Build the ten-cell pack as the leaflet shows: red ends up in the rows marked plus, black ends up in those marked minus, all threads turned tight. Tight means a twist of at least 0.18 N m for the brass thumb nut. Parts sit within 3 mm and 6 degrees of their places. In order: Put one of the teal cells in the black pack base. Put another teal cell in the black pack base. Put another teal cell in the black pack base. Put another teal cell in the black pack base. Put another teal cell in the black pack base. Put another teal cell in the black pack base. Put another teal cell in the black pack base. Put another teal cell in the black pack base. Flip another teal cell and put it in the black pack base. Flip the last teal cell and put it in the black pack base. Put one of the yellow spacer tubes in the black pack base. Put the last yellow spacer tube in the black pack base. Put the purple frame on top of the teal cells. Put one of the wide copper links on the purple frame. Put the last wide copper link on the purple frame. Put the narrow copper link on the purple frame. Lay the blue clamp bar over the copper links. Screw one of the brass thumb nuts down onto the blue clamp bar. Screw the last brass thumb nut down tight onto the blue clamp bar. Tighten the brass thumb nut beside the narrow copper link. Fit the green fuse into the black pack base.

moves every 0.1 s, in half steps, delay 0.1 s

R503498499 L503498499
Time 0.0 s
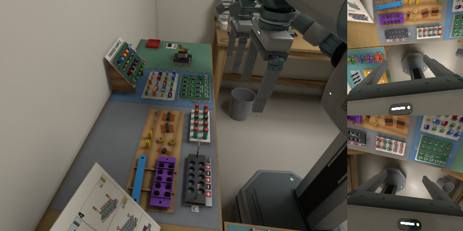C542 R562605448500600500503500600128e592549526 L554584366500600500503500600128e582530287

B504500496
B515498484
B528496471
B537495462
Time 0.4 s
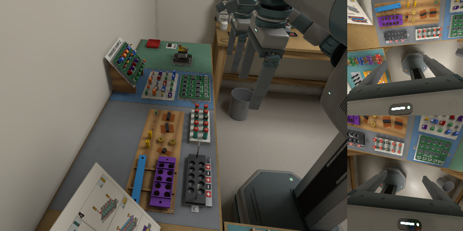C542 R560604453500600500507500600128e591549530 L549584372500600500507500600128e572530293

B538495461
B531495468
B518497481
hold
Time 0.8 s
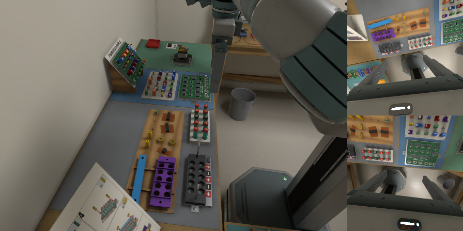C542 R550606468501600500516500599128e591549541 L531585388501600499516500599128e550530305

hold
hold
hold
hold
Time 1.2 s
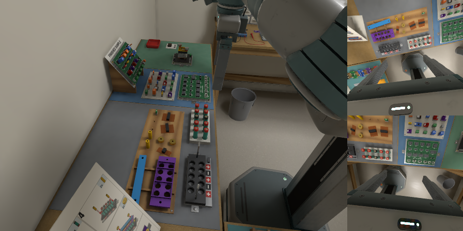C542 R553604466500600500516500599128e592549541 L534584387500600500516500599128e551530305

hold
hold
hold
hold
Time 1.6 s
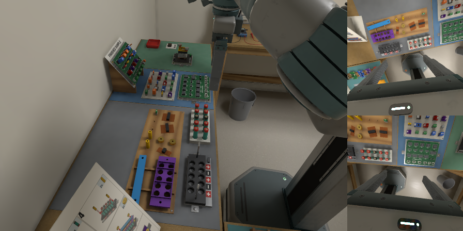C542 R551605467500600500516500599128e592549541 L533584388500600500516500599128e551530306

hold
hold
hold
L503498499
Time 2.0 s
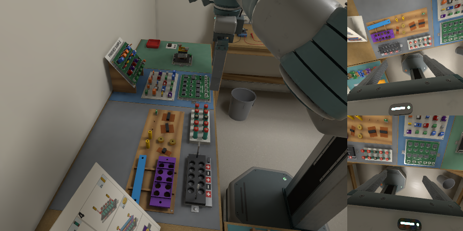C542 R551605467500600500516500599128e592549541 L533584388500600500516500599128e551530305

hold
hold
hold
R504498514 L502498501500492500460
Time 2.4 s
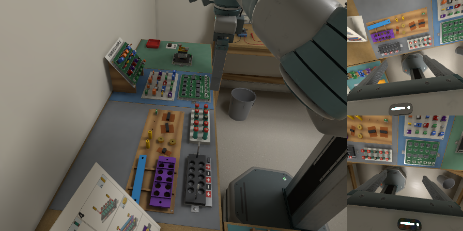C542 R552605467500600500516500599128e592549541 L533584387500600500516500599128e551530305

R506498531 L500504504500482500460
R508498557 L497532510500460500460
R510498578 L495568518500440500460
R513498598 L492600523500422500460e483518516
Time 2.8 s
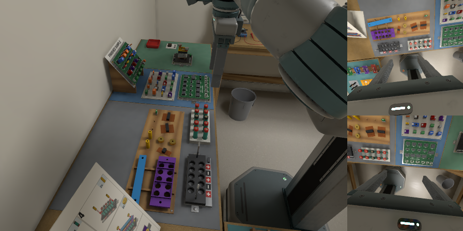C542 R552605474500600500516500599128e597552545 L532588389500600500498500600057e550530306

R514498610 L491618525500412500471
R514498610e573528551 L491624525499408502500
R512498600e566524542 L491626525501406503500
R512498579e552516530 L491628525501406503500
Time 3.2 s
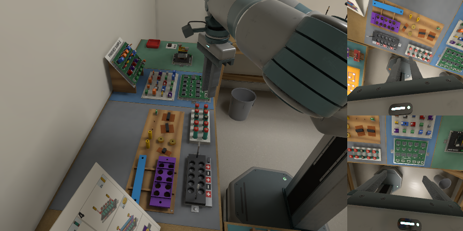C542 R554605490500600499516501599128e606556552 L531606393500600499456501590028e547533309

R508498557 L491628525502406501500
R505498532 L489628524502406501500
L489628524502406501500e468540546
L490622522502410501500e470540547
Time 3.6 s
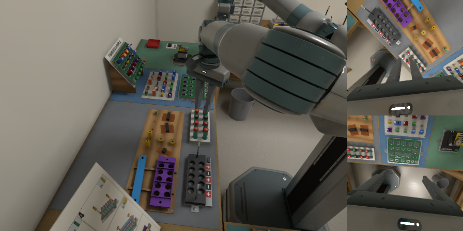C542 R555605499500600499516500599128e613558557 L529627397500600499417501556028e543538315

R503498499 L494612520502418501500e473538547
L494592515502438501500
L497568510502460501500
L500540504
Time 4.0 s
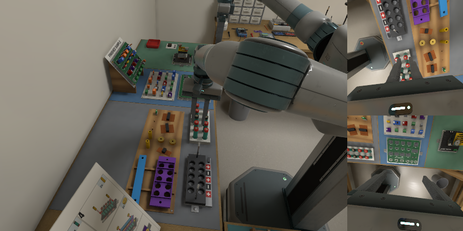C542 R555605500500600500516500599128e614558557 L527646401500600499401500514028e537545323

L500518500
L502506496500496500500
L502500496
hold
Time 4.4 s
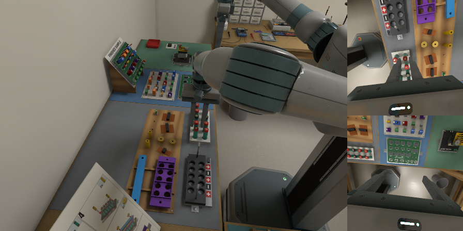C542 R555605500500600500516500599128e614558557 L527648401500600500400500510028e537546324

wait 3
R503496495 L502496496
hold
hold
L504498497
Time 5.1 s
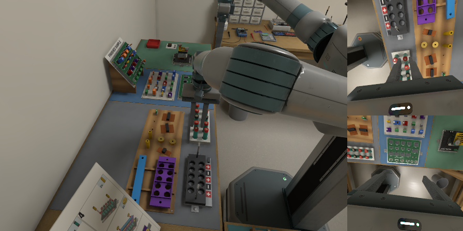C542 R555605499500600500516500599128e614558557 L527648401500600500400500510028e537546324

hold
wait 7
L499510497
L499522497
L499536497
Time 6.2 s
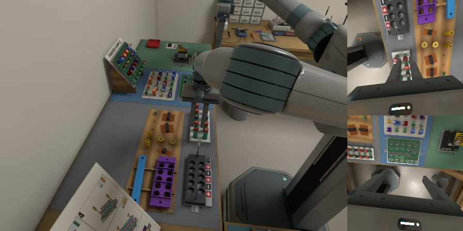C542 R555605499500600500516500599128e614558557 L527649401500600500400500510028e537546324

L499542497
L501542498502500501500
L501536498
L504522497
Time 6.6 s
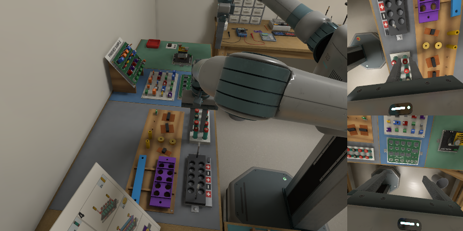C542 R555605499500600500516500599128e614558557 L527656401500600500400500510028e535550325

L504512497
hold
hold
hold
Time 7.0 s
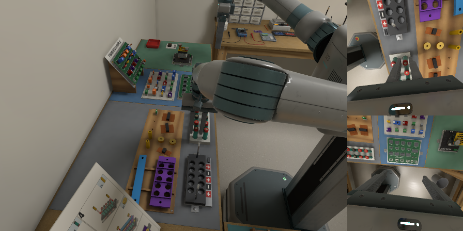C542 R555605499500600500516500599128e614558557 L527658401500600500400500510028e535552325

L501498498500500500480
hold
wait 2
L502496496
L502482496
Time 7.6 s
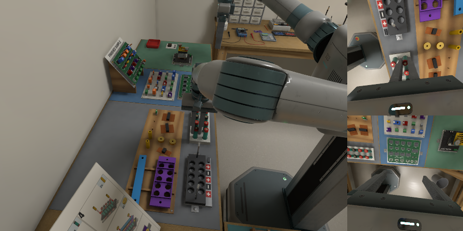C542 R555605499500600500516500599128e614558557 L527658401500600500400500510017e535552325

L502464496
L501438498e514462494
L501414498
L501390498
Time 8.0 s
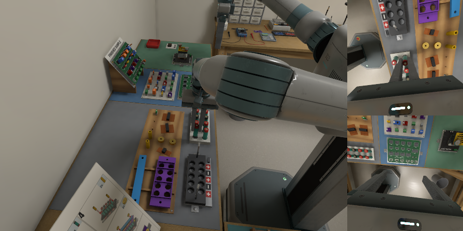C542 R555605499500600500516500599128e614558557 L527650401500600500400500510017e537547323

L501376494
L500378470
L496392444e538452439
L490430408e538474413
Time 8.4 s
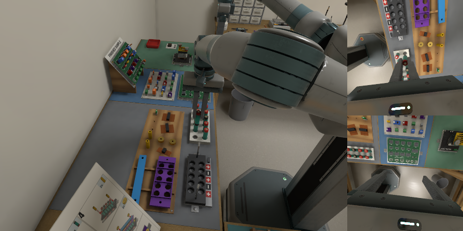C542 R555605499500600500516500599128e614558557 L527631397500600500400500510017e542538317

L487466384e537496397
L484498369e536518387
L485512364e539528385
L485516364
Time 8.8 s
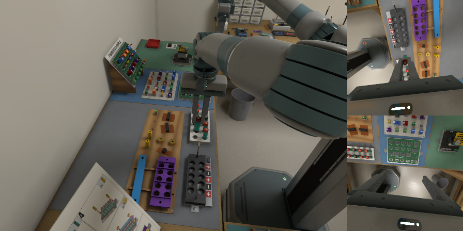C542 R555605499500600500516500599128e614558557 L524627381500600501400500510017e547537304

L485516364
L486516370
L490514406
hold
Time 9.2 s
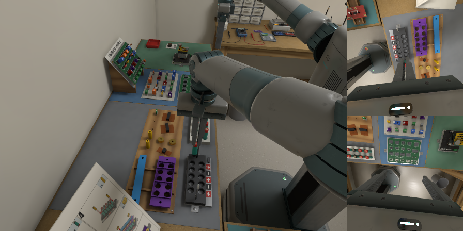C542 R555605499500600500516500599128e614558557 L522630359500600501400500510005e555543285

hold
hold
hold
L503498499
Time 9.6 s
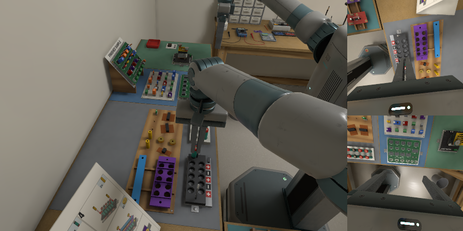C542 R555605499500600500516500599128e614558557 L521631356500600500400500510005e557546280

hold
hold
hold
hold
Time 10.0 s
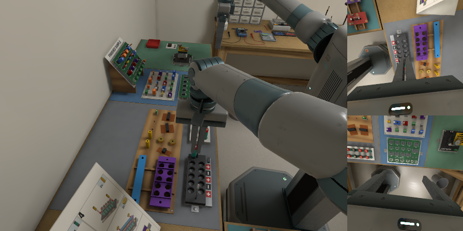C542 R555605499500600500516500599128e614558557 L521631356500600500400500510005e557545280

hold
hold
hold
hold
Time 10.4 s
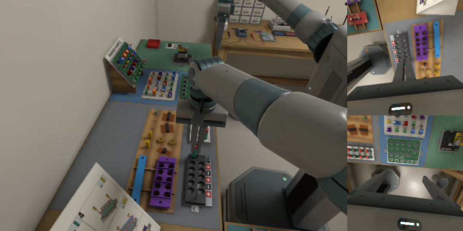C542 R555605499500600500516500599128e614558557 L521631356500600500400500510005e557545280

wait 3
L502486501500494500523
L502476505500486500500
L504480514500466500500
L506492523500444500500
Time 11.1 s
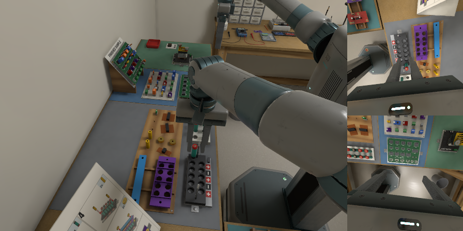C542 R555605499500600500516500599128e614558557 L521630356500600500400500507028e558545281

L506506531500426500500e485482533
L506514535500416500500e482480538
L506516535500412500500e483478541
L508518536500410500500
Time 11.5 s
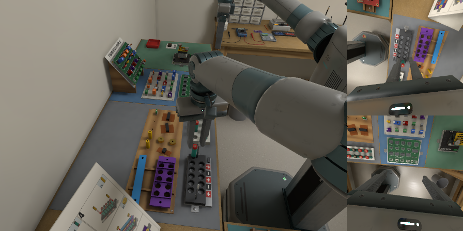C542 R555605499500600500516500599128e614558557 L522630360500600500404500472028e556542285

L509518534500408500500
L508518536500408500500
L506518535499408502500
L506518535499408502500e477504535
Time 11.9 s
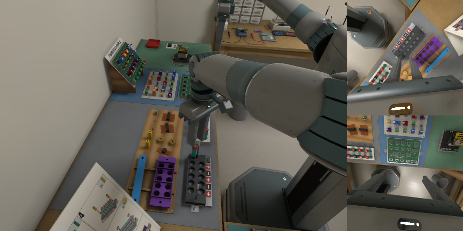C542 R555605499500600500516500599128e614558557 L523633366500600500430500428028e553539291

L506518535501412503500e477510531
L506522531502420501500e478512529
L506528523502440501500
L504534514500460500500
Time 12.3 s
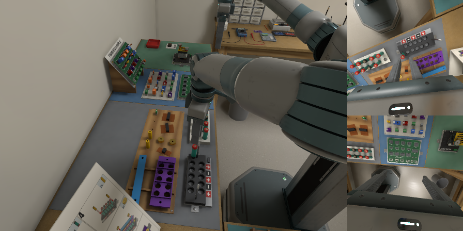C542 R555605499500600500516500599128e614558557 L523637372500600500477500403028e549539298

L503526506
hold
hold
L503500499
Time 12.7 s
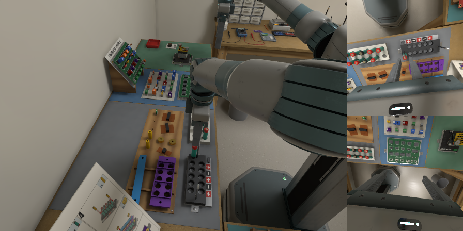C542 R555605499500600500516500599128e614558557 L524641374500600499490499401028e548540299

hold
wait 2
L503514499502498501500
L502530501
L504546500
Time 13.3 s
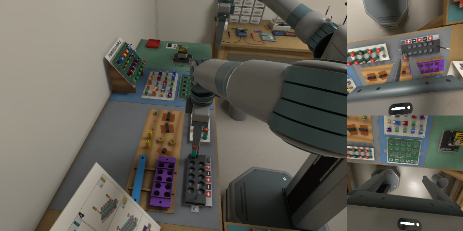C542 R555605499500600500516500599128e614558557 L524642374500600500490500400028e547541299

L503554499e480544503
L503554499e479556498
L503548499
L501532498
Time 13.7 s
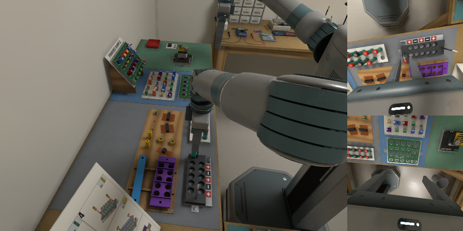C542 R555605499500600500516500599128e614558557 L524651374500600500491500400028e544549299

hold
hold
hold
hold
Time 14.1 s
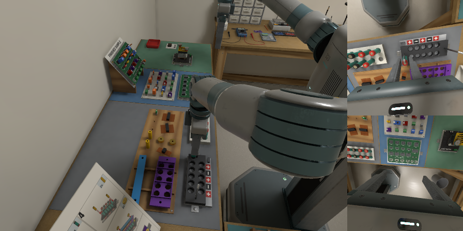C542 R555605499500600500516500599128e614558557 L524654374500600500491500400028e544550299

L503498499500500500480
hold
hold
hold
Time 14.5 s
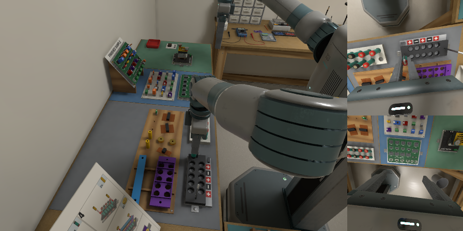C542 R555605499500600500516500599128e614558557 L524654374500600500491500400017e544550299

L501490498
L501474498
L501448498
L503422499
L501398498
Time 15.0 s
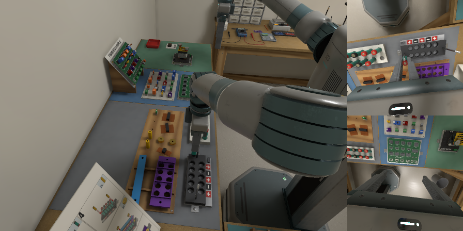C542 R555605499500600500516500599128e614558557 L524649374500600500491500400017e544549299

L502378496501502498500
L500382487501518498500e534452480
L499402468500542500500
L495444450500566500500
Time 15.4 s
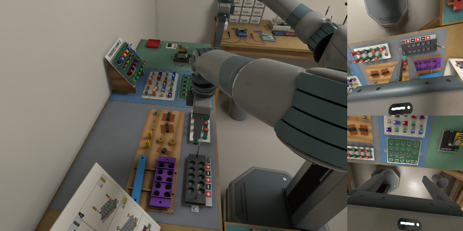C542 R555605499500600500516500599128e614558557 L524629373500600501482501402017e551540294

L494486435500582500500
L493520428498590499500
L492538427498594499500e514550444
L492542427500596500500e518548446
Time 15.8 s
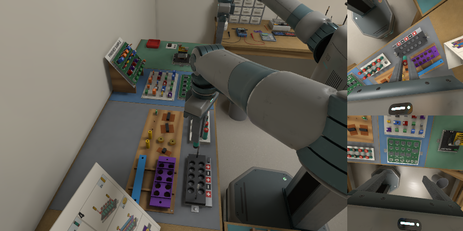C542 R555605499500600500516500599128e614558557 L522629362500600500439501421017e554545285

L493542428500596500500
L493542428500594500500
L493542428499594502500
L492546430499592502500
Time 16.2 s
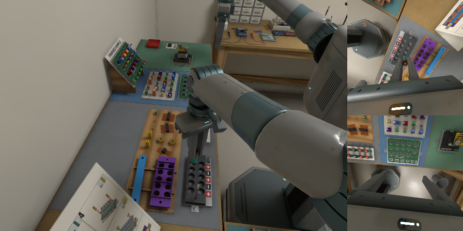C542 R555605499500600500516500599128e614558557 L521636352501600500410501457017e557551278

L494552435499586502500e523542458
L494556447500570500500
L498554465500548500500
L499542481500528500500
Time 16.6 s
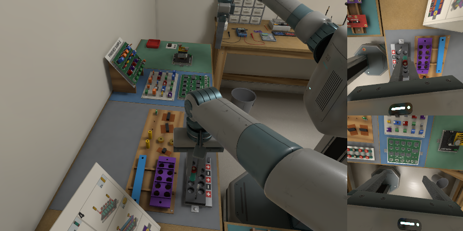C542 R555605499500600500516500599128e614558557 L520644342500600500400500501017e561558270

L500524491
L501510498
hold
hold
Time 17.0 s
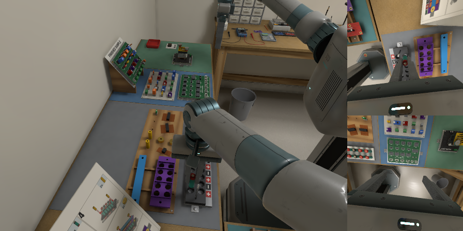C542 R555605499500600500516500599128e614558557 L519649340500600500400500509017e561562269

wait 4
L502498501
hold
hold
L502506501
L503516499499500502500
L503528499
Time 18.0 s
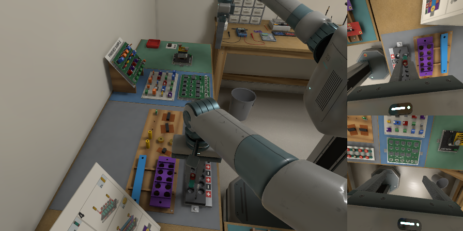C542 R555605499500600500516500599128e614558557 L519650341500600500400500509017e561562269

L503536499
L503538499
L503534499
L503522499
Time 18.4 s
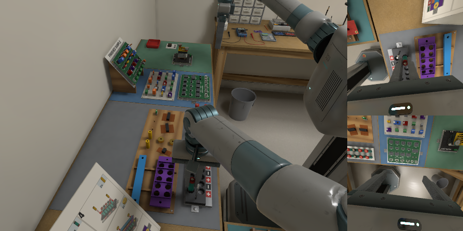C542 R555605499500600500516500599128e614558557 L519656341500600500400500509017e560565270

hold
hold
hold
L502500501500500500510
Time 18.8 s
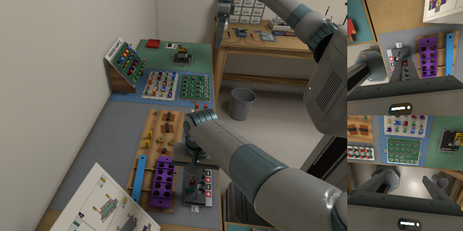C542 R555605499500600500516500599128e614558557 L520657341500600500400500509017e560566269

L502500501500500500507
hold
hold
hold
hold
